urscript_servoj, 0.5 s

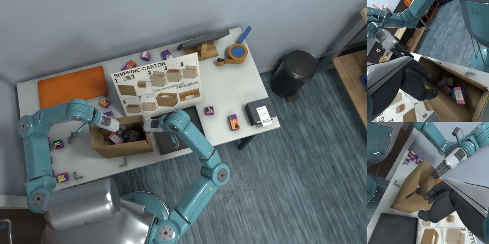R joints 89 28 -45 99 99 -94 -27, 472 -77 1074, 8 2 -100, -11 99 2, 33, tips 15 23 124, 21 71 126, 4 71 125. L joints 98 36 -55 111 101 -94 -9, 431 103 1075, 5 16 -99, -8 98 16, 34, tips 16 -22 124, 21 -70 125, 4 -71 125. Torso joints 233. Base. Camera 200 -288 2226, 28 8 -96, 26 -97 -1
servoj([1.5520, 0.4970, -0.7882, 1.7314, 1.7330, -1.6451, -0.4781]) # right
rq_move(168) # right
set_thumb([0.015, 0.023, 0.124]) # right
set_index([0.021, 0.071, 0.126]) # right
set_middle([0.004, 0.071, 0.125]) # right
servoj([1.7117, 0.6215, -0.9595, 1.9334, 1.7637, -1.6332, -0.1616]) # left
rq_move(164) # left
set_thumb([0.016, -0.022, 0.124]) # left
set_index([0.021, -0.070, 0.125]) # left
set_middle([0.004, -0.071, 0.125]) # left
set_torso([0.233])
set_base([0.000, 0.000, 0.0000])

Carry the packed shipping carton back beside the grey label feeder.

servoj([1.5716, 0.3947, -0.7927, 1.6941, 1.7383, -1.6486, -0.6911]) # right
set_middle([0.004, 0.070, 0.125]) # right
servoj([1.5590, 0.9768, -0.7677, 2.1200, 1.9002, -1.4976, -0.0131]) # left
rq_move(166) # left
set_thumb([0.015, -0.022, 0.124]) # left
set_index([0.021, -0.071, 0.125]) # left
set_middle([0.004, -0.072, 0.125]) # left
